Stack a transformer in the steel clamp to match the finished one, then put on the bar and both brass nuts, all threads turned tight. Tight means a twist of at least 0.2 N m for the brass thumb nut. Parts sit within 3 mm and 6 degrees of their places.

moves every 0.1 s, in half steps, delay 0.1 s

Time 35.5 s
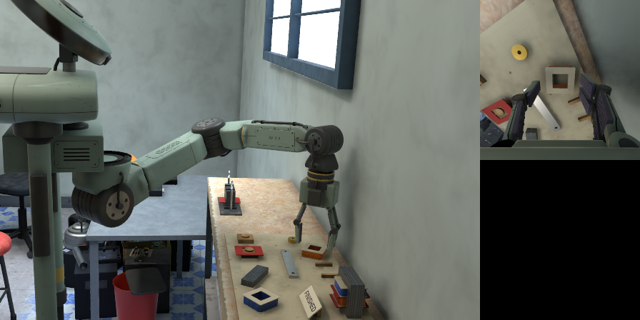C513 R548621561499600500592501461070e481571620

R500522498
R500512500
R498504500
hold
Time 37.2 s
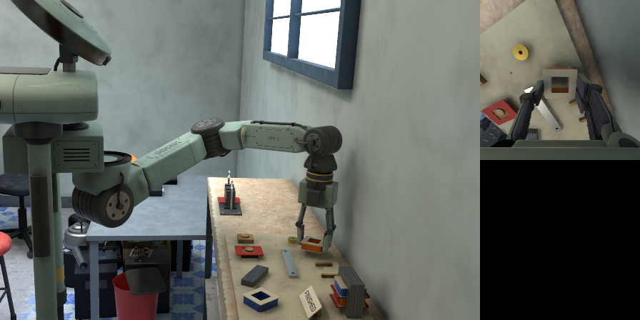C513 R547616563500600500593500463053e477568621

R467438555500492502500e454474524
R462446569500490500500e445478532
R455450581500488500500e435482537
R451458586500488502500e429486538
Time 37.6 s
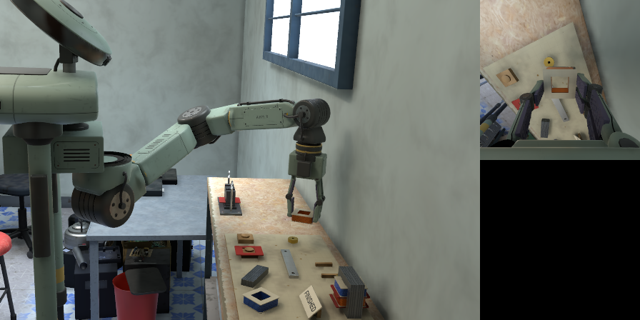C513 R539603576501600500595499469053e465563628

R450466588502488502500e429492536
R450472588502488500500e431496532
R448476590500486500500e427500532
R448478590500486502500e432502526
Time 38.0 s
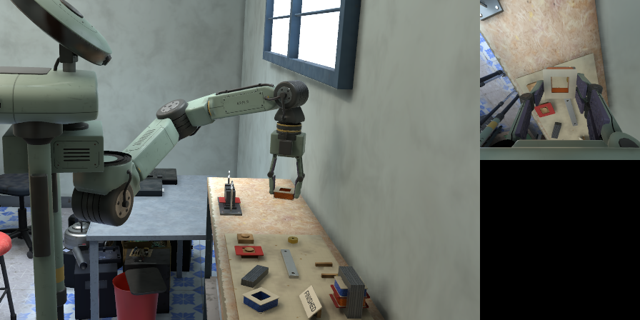C513 R527595598501600500598499480053e449562636

R448478590500488502500e434502521
R448478590500488500500e434504519
R448482592502486500500e435502515
R448488592502488502500e439506513
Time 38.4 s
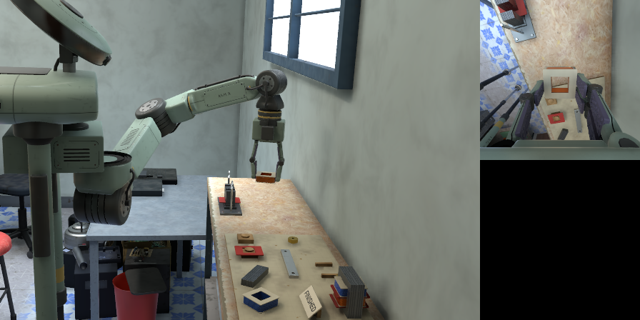C513 R517591615501600499599499488053e434563640

R448492592502488502500e443510511
R450500588500488500500e445514509
R451508584500488500500e442502503
R455518577500490500500e442492497
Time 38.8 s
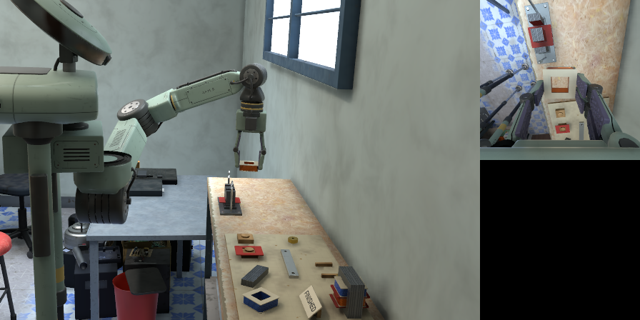C513 R504591637500600499600500499053e421565642

R460526569502492500500e450498498
R469538556502492500500e463516505
R476548542500492500500e473526508
R484552529500494500500e477528508
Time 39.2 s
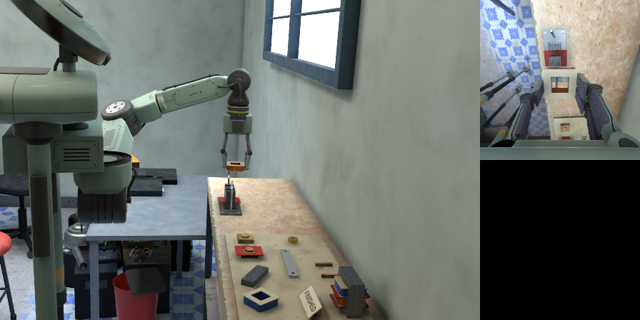C513 R497599650500600500600500505053e412568643

R488552519502496500500e481524506
R495540508502498500500
R498528502500498500500
R500514500
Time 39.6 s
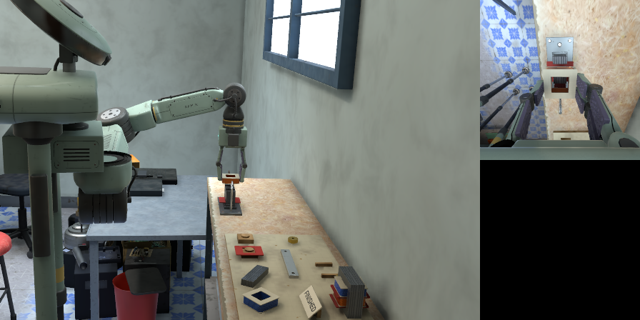C513 R495607653500600500600500507053e409573644

R500506500
R500502500
hold
hold
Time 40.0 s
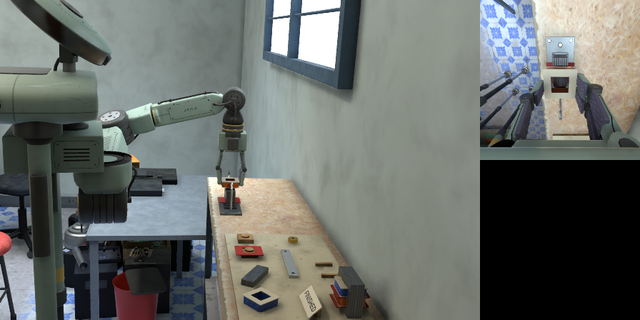C513 R495609653500600500600500508053e409573644

hold
R502500498500498500500
R502502498502498500500
R500504500
R500504500
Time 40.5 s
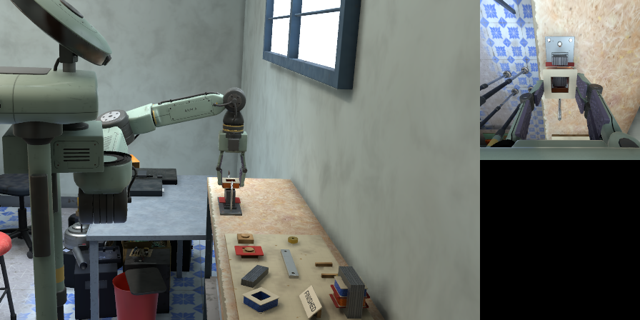C513 R495610653500600501600500508053e409573644

R500506500
R500506500
R500504500
R500504500
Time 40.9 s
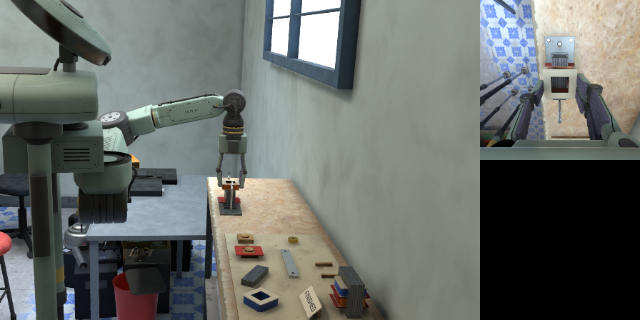C513 R495611653500600501600500508053e409574644

R500508500
R500510500
R500510500
R500510500
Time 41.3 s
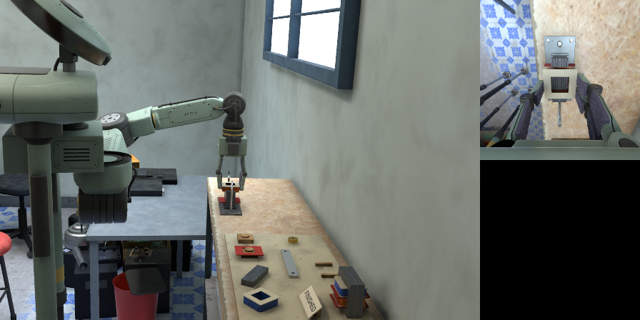C513 R495613653500600501600500508053e408575645

R500510500
R500510500
R500510500
R500510500
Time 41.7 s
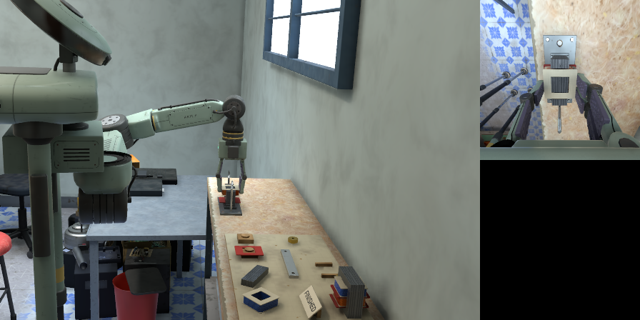C513 R495616653500600501600500508053e408577645

R500510500e496500500
R500510500e498500500
R500510500e498502500
R500510500
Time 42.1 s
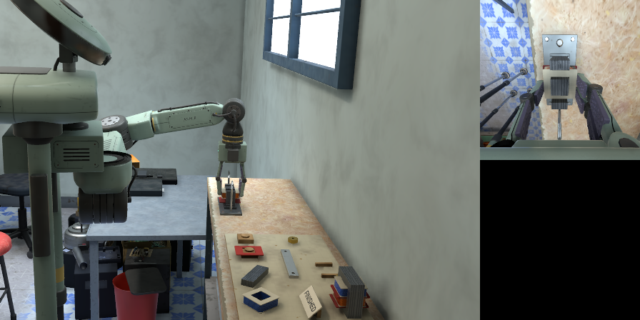C513 R495618653500600501600500508053e408577645

R500510500
R500510500
R500508500
R500506500
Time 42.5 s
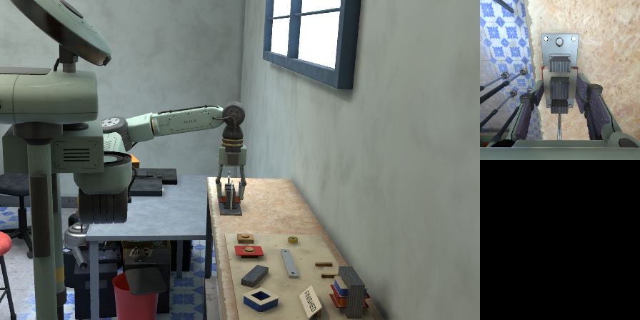C513 R495620653500600501600500508053e407579645

R500504500
R500506500
R500500500
hold
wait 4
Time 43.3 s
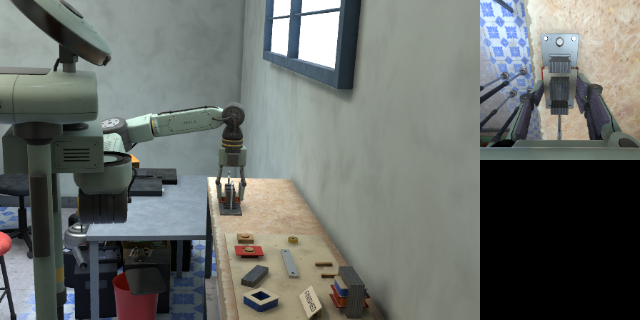C513 R495620653500600501600500508053e407579645

R500500500500500500517
hold
hold
hold
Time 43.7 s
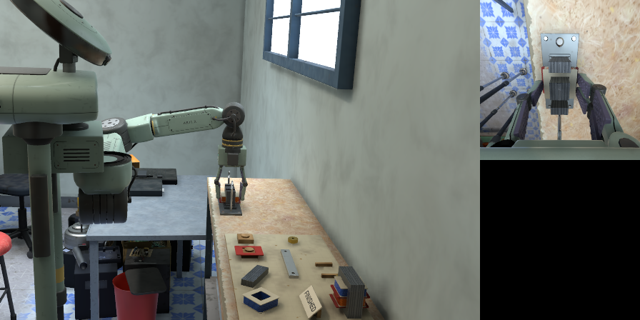C513 R495620653500600501600500508070e407579645

hold
hold
R500492500
R500480500
R500458498500500500512
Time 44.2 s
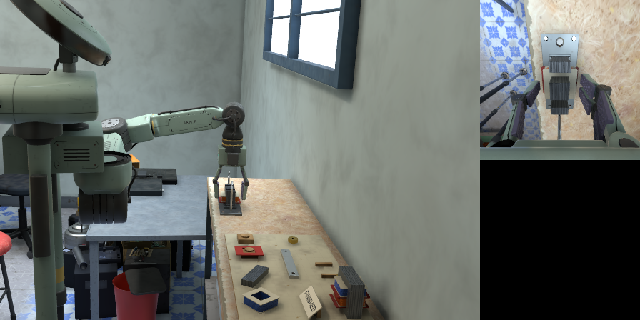C513 R495619653500600501600500509070e408578645

R500436498
R501428492e511458489
R502430482e511456487
R505438470e513466489
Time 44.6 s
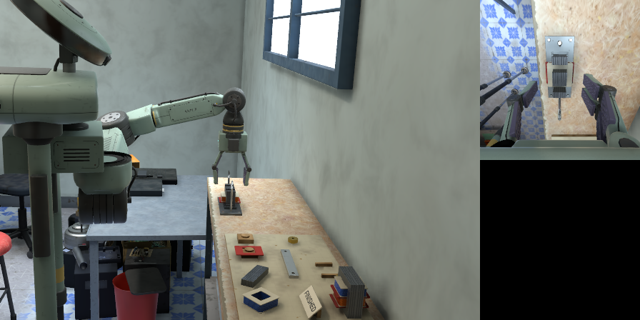C513 R496605651500600501600500508082e410570643

R506448458e513470491
R507460444e511472491
R510468429e513474491
R511478417e517476491
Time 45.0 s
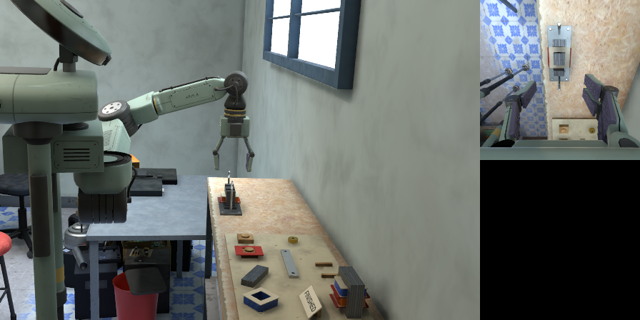C513 R497595641500600501600500509082e412564641

R512486405
R513496399
R515504399
R515510397e542502502
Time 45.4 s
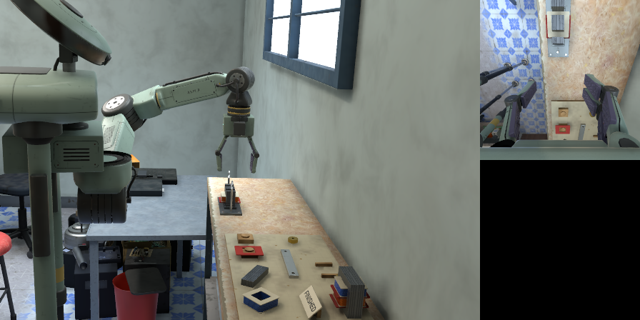C513 R500592620500600502600500509082e418560640

R515514397e546500500
R515518399e545490494
R515520399e545482488
R512520401e559498491
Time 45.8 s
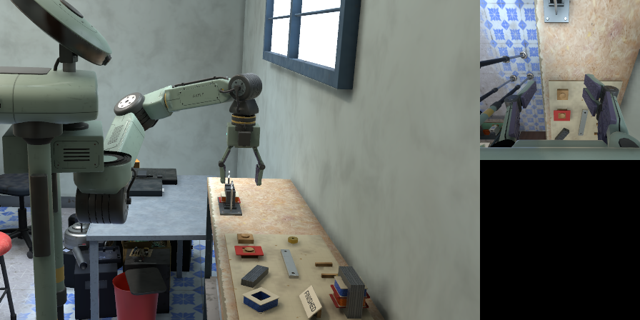C513 R503596597500600502600500509082e428558638

R513522397496500500500e573510494
R515528399e575506488
R514534403e583518487
R512542407
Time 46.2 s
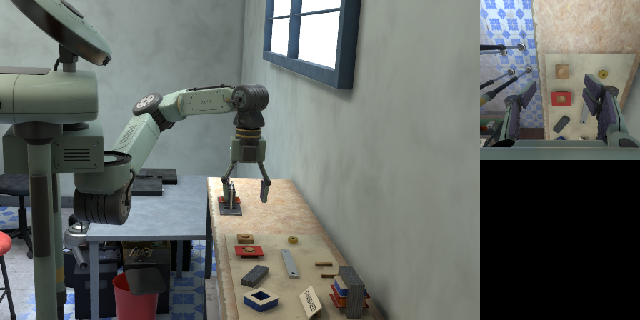C513 R506601575500600501600500509082e445560636

R513550421
R509554439e565532487
R506554458e552546496
R504546478
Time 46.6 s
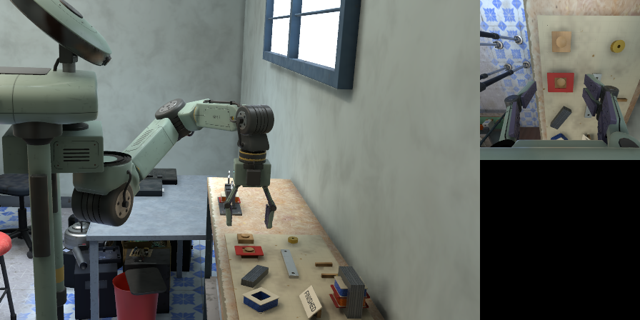C513 R508614558500600500600500509082e459566633

R501532492
R500518498
R500512500
hold
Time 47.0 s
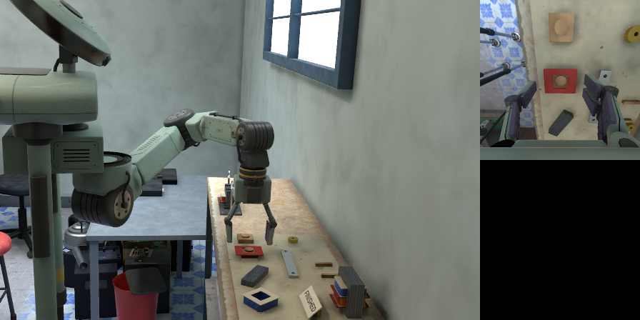C513 R508619557500600500600500509082e461569633

hold
hold
R500512498
R500524498
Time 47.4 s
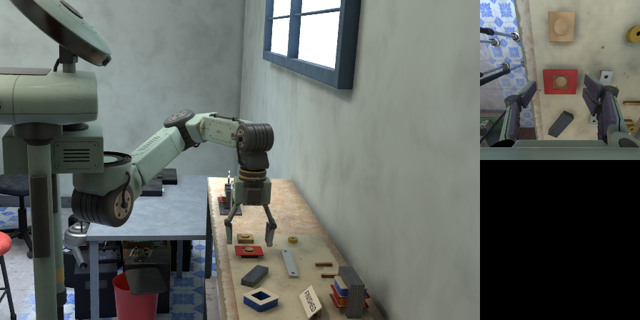C513 R508620557500600500600500509082e461569633

R500524496
R500518498
R500510498
hold
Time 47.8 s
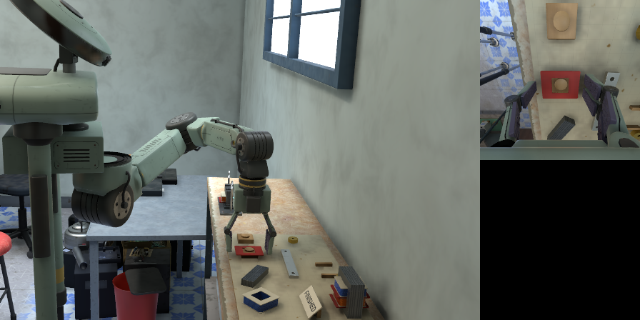C513 R508624556500600500600500509082e462571633

R500500500
R500500502500500500480
hold
R500500500
hold
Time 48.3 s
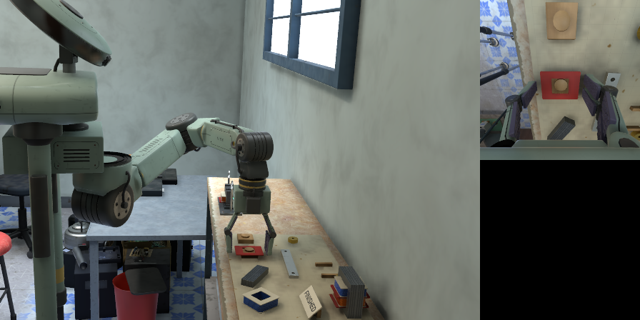C513 R508624556500600500600500509071e462571633

hold
hold
R500496500
R500484500
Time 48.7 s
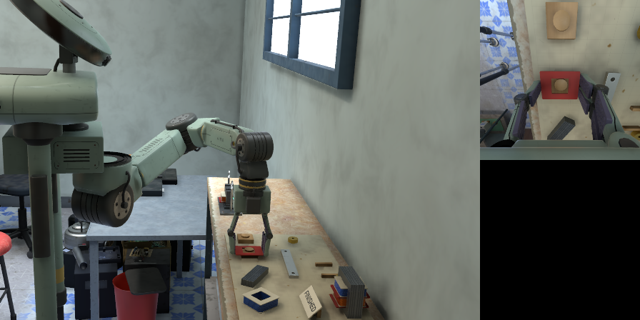C513 R508624556500600500600500509065e462571633

R500470502e494482496
R499450510e488476497
R498436522e480478502
R495434538e469484507
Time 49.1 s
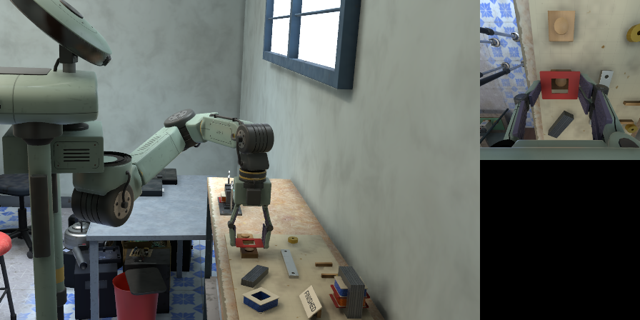C513 R508616558500600500600500509065e459567633

R493440556e459492515
R490450573e446502524
R489458587e442510527
R488466599e436514527
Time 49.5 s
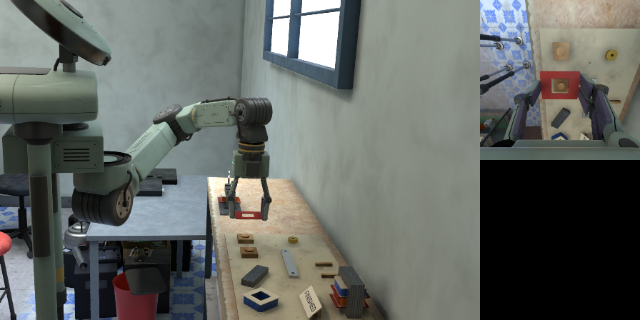C513 R506602574500600499600500509065e448567638

R487474603e420494519
R485482605e423494514
R485486603e427492508
R487490603e431490504
